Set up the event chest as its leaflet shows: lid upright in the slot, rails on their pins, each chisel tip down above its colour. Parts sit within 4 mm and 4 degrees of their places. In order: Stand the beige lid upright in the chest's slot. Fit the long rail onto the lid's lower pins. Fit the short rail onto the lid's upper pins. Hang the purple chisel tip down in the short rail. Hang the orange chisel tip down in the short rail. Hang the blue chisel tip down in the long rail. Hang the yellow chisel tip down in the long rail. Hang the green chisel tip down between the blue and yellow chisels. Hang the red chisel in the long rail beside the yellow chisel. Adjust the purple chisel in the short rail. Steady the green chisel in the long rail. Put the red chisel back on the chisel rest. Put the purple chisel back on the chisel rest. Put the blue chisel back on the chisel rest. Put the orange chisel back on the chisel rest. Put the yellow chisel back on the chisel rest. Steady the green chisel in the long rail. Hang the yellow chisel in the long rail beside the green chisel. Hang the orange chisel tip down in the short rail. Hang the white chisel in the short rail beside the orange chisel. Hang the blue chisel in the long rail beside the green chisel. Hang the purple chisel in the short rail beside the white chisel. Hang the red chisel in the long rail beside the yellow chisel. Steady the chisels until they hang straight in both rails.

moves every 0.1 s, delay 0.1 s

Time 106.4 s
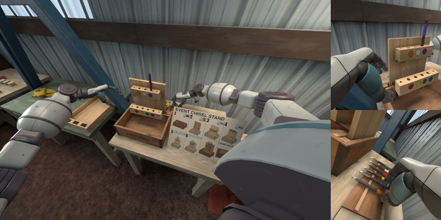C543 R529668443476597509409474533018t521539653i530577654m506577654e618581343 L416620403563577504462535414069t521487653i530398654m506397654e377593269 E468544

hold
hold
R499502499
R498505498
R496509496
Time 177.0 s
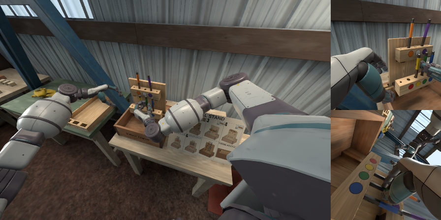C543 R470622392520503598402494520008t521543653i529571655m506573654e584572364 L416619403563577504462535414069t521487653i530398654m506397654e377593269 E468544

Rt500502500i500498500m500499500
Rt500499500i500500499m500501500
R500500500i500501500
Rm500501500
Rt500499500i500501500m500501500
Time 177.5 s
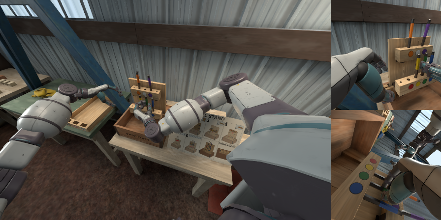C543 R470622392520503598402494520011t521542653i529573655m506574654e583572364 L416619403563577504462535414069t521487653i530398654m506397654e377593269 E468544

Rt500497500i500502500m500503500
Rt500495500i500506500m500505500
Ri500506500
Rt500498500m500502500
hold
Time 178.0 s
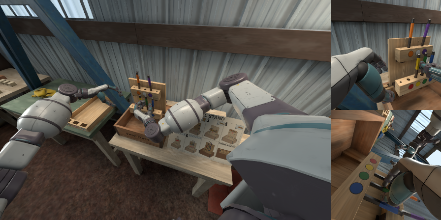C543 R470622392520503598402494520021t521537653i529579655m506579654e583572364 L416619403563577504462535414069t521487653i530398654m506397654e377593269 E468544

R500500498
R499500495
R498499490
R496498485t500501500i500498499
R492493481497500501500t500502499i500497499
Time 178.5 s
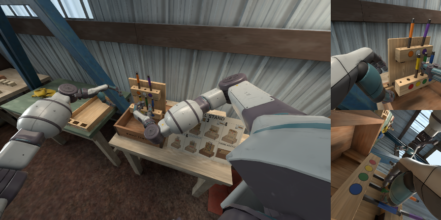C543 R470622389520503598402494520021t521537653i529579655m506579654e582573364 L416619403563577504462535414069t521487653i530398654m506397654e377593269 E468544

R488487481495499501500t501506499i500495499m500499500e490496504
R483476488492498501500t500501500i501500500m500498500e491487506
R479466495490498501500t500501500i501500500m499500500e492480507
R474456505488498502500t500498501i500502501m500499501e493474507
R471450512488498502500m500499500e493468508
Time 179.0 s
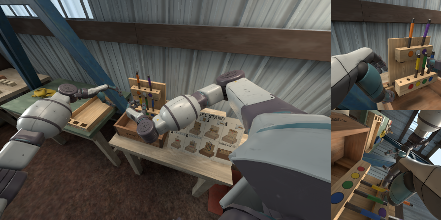C543 R462612383517515597402495518017t521540653i530576654m506578654e579569366 L416619403563577504462535414069t521487653i530398654m506397654e377593269 E468544

R470447518488497502500e493466507
R471447522488497503500e495466506
R473446527488497503500e497466505
R476447531488497503500e499467503
R481452536487497504500e503470501
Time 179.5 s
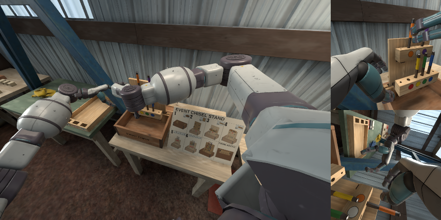C543 R447586394512536593401494515018t521539653i530578655m506577654e575553369 L416619403563577504462535414069t521487653i530398654m506397654e377593269 E468544

R486456540486497505500e507473499
R494466545485496505500e514479497
R503476548484496505500e519485495
R515491551484497506500e526492493
R524502551483497507500
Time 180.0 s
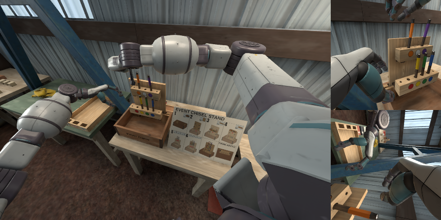C543 R443569415504559581401490512018t521539653i530578655m506577654e579540369 L416620403563577504462535414069t521487653i530398654m506397654e377593269 E468544

R533517549483497506500
R539524546484497506500
R542532541485497506500
R543536536486498506500e531508488
R544540530487499506500e528508488
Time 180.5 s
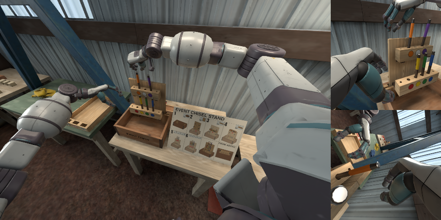C543 R459580436493579561402483511018t521539653i530578655m506577654e594542364 L416619403563577504462535414069t521487653i530398654m506397654e377593269 E468544

R544542525487499505500
R543544521487499505500
R542545519487499505500
R541548516488500505500
R539549513488500505500
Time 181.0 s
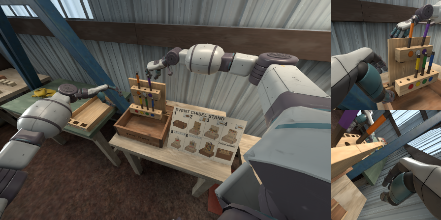C543 R481602447484589542404476514018t521539653i530577655m506577654e605548359 L416619403563577504462535414069t521487653i530398654m506397654e377593269 E468544

R536552510488501504500e509520493
R534554508488501504500e505521495
R530555507489502503500
R526558506489503503500
R519560505489503503500
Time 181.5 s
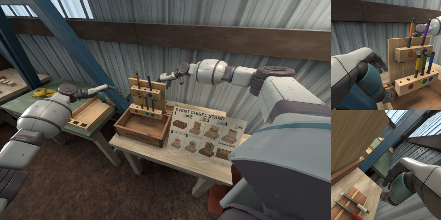C543 R498629451478595524406473522018t521539653i530577655m506577654e609559355 L416619403563577504462535414069t521487653i530398654m506397654e377593269 E468544

R514561504490504502500e487528501
R507560503491504501500e483526503
R503556504493504501500e481526503
R499549502495503500500
R498538502497502500500
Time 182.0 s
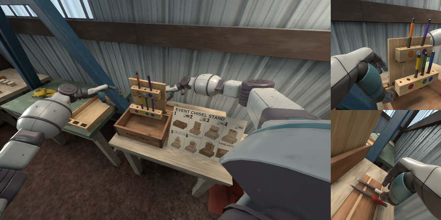C543 R503659452475596510409474532018t521539653i530577655m506577654e603573356 L416619403563577504462535414069t521487653i530398654m506397654e377593269 E468544

R497524501
R499517500
R499508500
hold
hold
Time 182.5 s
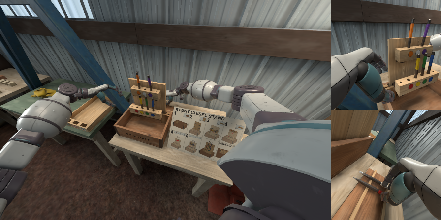C543 R503668452476597508409474533018t521539653i530577655m506577654e597581356 L416619403563577504462535414069t521487653i530398654m506397654e377593269 E468544

hold
R498503498
R497505497
R496509496500499500500
R496510497
R496512497
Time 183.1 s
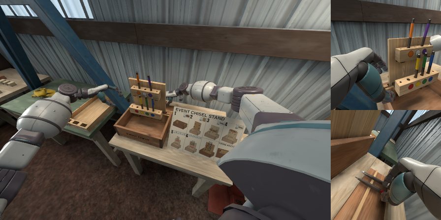C543 R501671451476597508409474533018t521539653i530577655m506577654e597582356 L416619403563577504462535414069t521487653i530398654m506397654e377593269 E468544

R496511498
R497508500
R499505501
R500502501
hold
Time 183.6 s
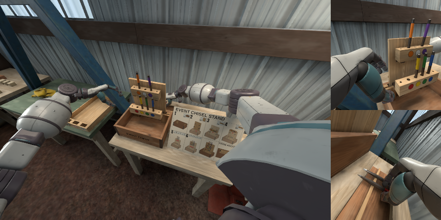C543 R500675451476597508409474532018t522539653i530577655m506577654e594585355 L416619403563577504462535414069t521487653i530398654m506397654e377593269 E468544

Rt500502500i500497500m500499501
Rt500506500i500494500m500496501
Ri500493500m500495500
Rt500505500i500493500m500494500
Rt500502499i500497499m500498499
Rt500508497i500494497m500498498
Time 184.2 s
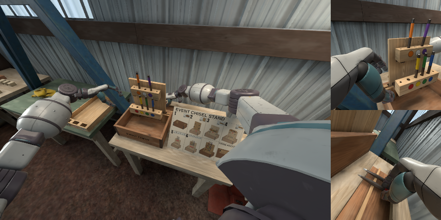C543 R500675451476597508409474532010t522542654i530572656m506573655e594585355 L416619403563577504462535414069t521487653i530398654m506397654e377593269 E468544

Rt501515495i500491496m500496497
Rt502519494i500488496m500495498
hold
Rt502516495
Rm501494497
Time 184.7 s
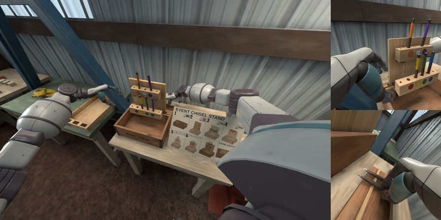C543 R500675451476597508409474532007t522545653i530572655m505573655e594585355 L416619403563577504462535414069t521487653i530398654m506397654e377593269 E468544

hold
hold
R500496500t501513496i499489496m500495498e501494502
R501491500t501511496i499491496
R501481500502499499500t501510497i499492497m500496498
R502472499502499499500t501509497
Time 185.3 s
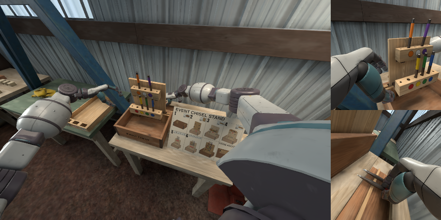C543 R500673451476597508409474532008t521545653i530572655m506573655e595584356 L416619403563577504462535414069t521487653i530398654m506397654e377593269 E468544

R501458498504498499500t501508498i500493498
R501448498505498499500m500497499e522468500
R499440497507497498500e522463500
R497436498509497497500t501508498e519463499
R493434498509497497500i499494498e516466499
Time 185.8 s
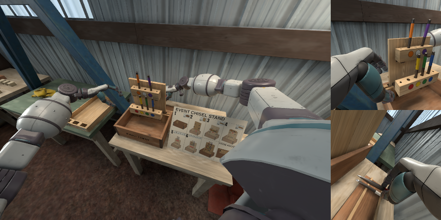C543 R501652450478596516407474528008t522544653i530572655m506573655e604570356 L416619403563577504462535414069t521487653i530398654m506397654e377593269 E468544

R490435499509497497500e512469499
R487439498509497497500e507472501
R483436500510497497500e504473501
R479436499510497497500e500474503
R477440498510497497500e496477505
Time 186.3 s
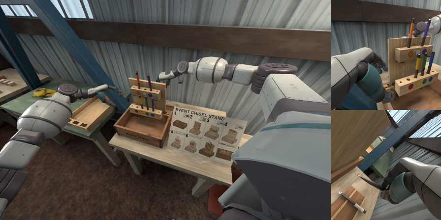C543 R495620451482593531405475518008t522544653i529572655m506573655e610555355 L416619403563577504462535414069t521487653i530398654m506397654e377593269 E468544

R473441497511498497500
R471439498511498497500
R467443495511499496500
R465446493512499496500
R462448490513499496500e481479509
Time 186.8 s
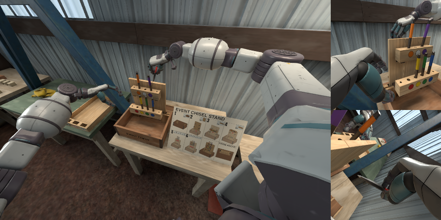C543 R482589450486587548403479511008t522544653i529572655m506573655e606544358 L416619403563577504462535414069t521487653i530398654m506397654e377593269 E468544

R461450486514499496500e479478509
R458454480515500495500
R457461474516501495500
R457469466517501495500
R459478459518502494500
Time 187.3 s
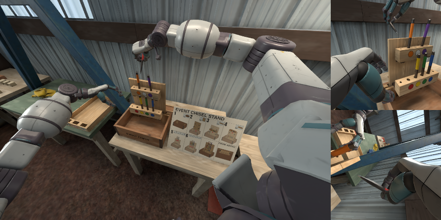C543 R461565443493573568401485506008t522544653i529572655m506573655e595535363 L416619403563577504462535414069t521487653i530398654m506397654e377593269 E468544

R463490452518503494500e474497509
R468503447518503494500e474502509
R476516444518503494500e475510508
R483527444518504495500e475517508
R491536447517504495500e476521507
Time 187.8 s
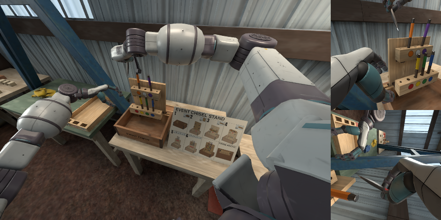C543 R444561420503550587400494507008t522544653i529572655m506573655e582535368 L416619403563577504462535414069t521487653i530398654m506397654e377593269 E468544

R497545451515504495500e476525506
R502550457514504495500e476530505
R505552462515505496500e475533503
R509555472515505495500e477535502
R510552482514505495500e479533500
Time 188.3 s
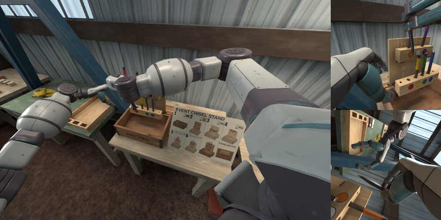C543 R443582397512524596401499513008t522544653i529572655m506573655e570549371 L416619403563577504462535414069t521487653i530398654m506397654e377593269 E468544

R511548496512505496500e485529499
R510540506510505497500e491523497
R509530513507503498500e498515497
R507522515504502498500
R506515513
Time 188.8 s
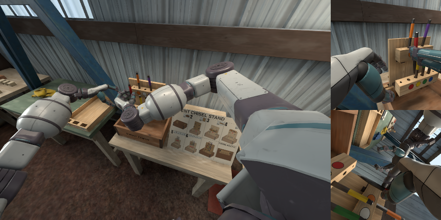C543 R448603395521504598402501521008t522544653i529572655m506573655e564562370 L416619403563577504462536414069t521487653i530398654m506397654e377593269 E468544

R503508509
R502502505
hold
R500500500
hold
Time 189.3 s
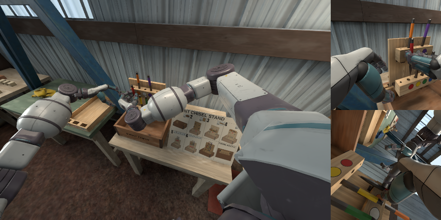C543 R450607399522502598402503522008t522544653i529572655m506573655e566564370 L416619403563577504462535414069t521487653i530398654m506397654e377593269 E468544

hold
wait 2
R499501500501501501500
R499503500502503501500
R498505500502504502500
R498505501502503502500
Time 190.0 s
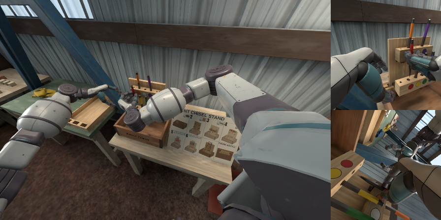C543 R450608399524501597403501524008t522544653i529572655m506573655e564565370 L416619403563577504462535414069t521487653i530398654m506397654e377593269 E468544

R499505501502502501500
R500506500
R500506499
R500505500
R500505500
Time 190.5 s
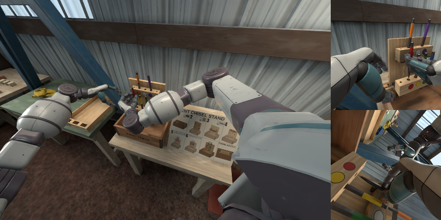C543 R450611399526500596404499526008t522544653i529572655m506573655e562568369 L416619403563577504462535414069t521487653i530398654m506397654e377593269 E468544

R500506500
R500507500e497501500
R500506500
R500505500
R501506500
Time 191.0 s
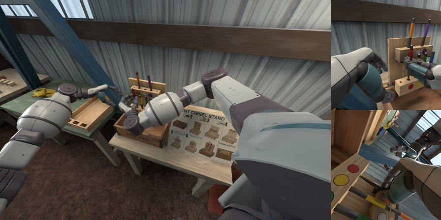C543 R450614399526499596404499526008t522544653i529572655m506573655e561569369 L416619403563577504462535414069t521487653i530398654m506397654e377593269 E468544

R501506500
R500506500
R500506500
R500506501
R500506501
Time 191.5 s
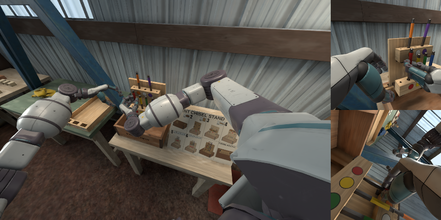C543 R450617399526500596404499526008t522544653i529572655m506573655e561571369 L416619403563577504462535414069t521487653i530398654m506397654e377593269 E468544

R500505500
R500505500499500500500
R500505500
R500506500
R500507500e497501500
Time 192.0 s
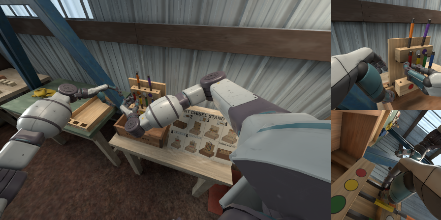C543 R450620400526500596404500526008t522544653i529572655m506573655e560572369 L416619403563577504462535414069t521487653i530398654m506397654e377593269 E468544

R500506500
R500505500
R500504500
hold
hold
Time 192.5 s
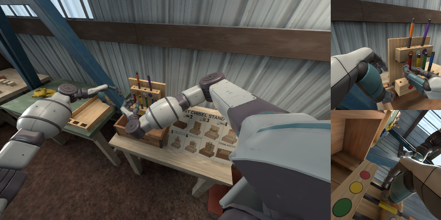C543 R450623400526500596404500526008t522544653i529572655m506573655e560573368 L416619403563577504462535414069t521487653i530398654m506397654e377593269 E468544

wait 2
R500500500500501500500
R501501499
hold
R501501499
R501501499
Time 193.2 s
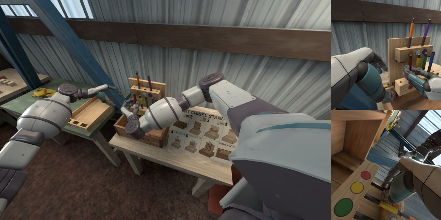C543 R450623399527500596404500527008t522544653i529572655m506573655e559574368 L416619403563577504462535414069t521487653i530398654m506397654e377593269 E468544

hold
Rt500505498i500495498m500498499
R500500500t500502500i500498500m500499500
Rt500499500i500501500m500501500
hold
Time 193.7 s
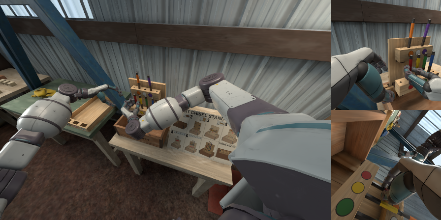C543 R450624399527500596404500527010t522543653i530572655m506573655e559574368 L416619403563577504462535414069t521487653i530398654m506397654e377593269 E468544

Rt500499500i500501500m500501500
Ri500501500m500502500
Rt500497500i500503500m500503500
Rt500496500i500505500m500504500
hold
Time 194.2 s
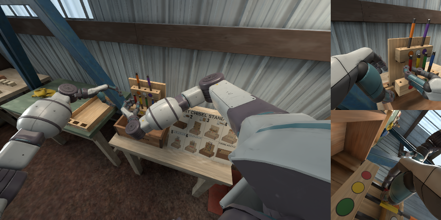C543 R450624399527500596404500527015t522540653i530575655m506576655e559574368 L416619403563577504462535414069t521487653i530398654m506397654e377593269 E468544

Ri500502500
hold
R499500498
R498500495
R497500489
R496499485
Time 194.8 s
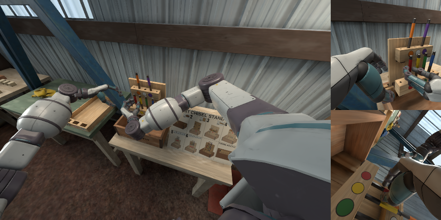C543 R450624398527500596404500527020t522538653i530578655m506578655e559574368 L416619403563577504462535414069t521487653i530398654m506397654e377593269 E468544

R495496481500499501500
R495491480500497501500t500501500i500499500m500499500e495497501
R495482483500496501500e499490503
R496471489500496501500e503485503
R499461497501498501500e508481504
